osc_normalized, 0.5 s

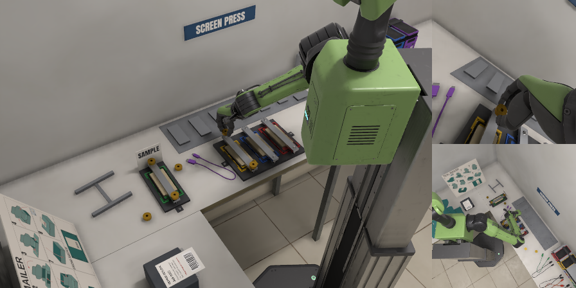R 290 -445 67, 0 -1 -100, 50 -87 1, 20, tips 15 28 124, 24 63 126, 7 61 125, -11 43 56. Base. Camera 350 705 1128, -1 -71 -70, -100 3 -1

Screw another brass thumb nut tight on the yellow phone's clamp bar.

[-0.004, 0.002, -0.070, 0.017, 0.014, -0.001, 0.90, 0.000, 0.000, 0.000, 0.000, 0.000, 0.000, 0.000, 0.000, 0.000, 0.000, 0.000, 0.000, 0.000, 0.000, 0.000]
